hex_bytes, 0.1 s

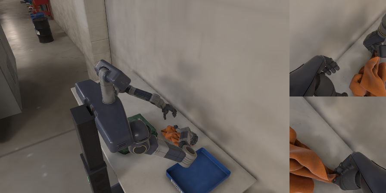R 345 1206 1042, 0 100 0, 70 0 72, 0, tips 16 39 125, 22 52 126, 2 49 125, -13 47 122, -28 49 109. L 194 1053 1169, 6 100 2, -94 7 -32, 61, tips 15 -9 124, 21 -85 125, 5 -85 125, -12 -86 122, -28 -88 109. Base. Camera 1231, 0 59 81, 100 1 0

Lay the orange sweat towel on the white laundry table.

7F67F57C9800800800FFF8008008008008008008008008008008008008008008008008008008008008005B8800800800800800800800800800800800800800800800800800800
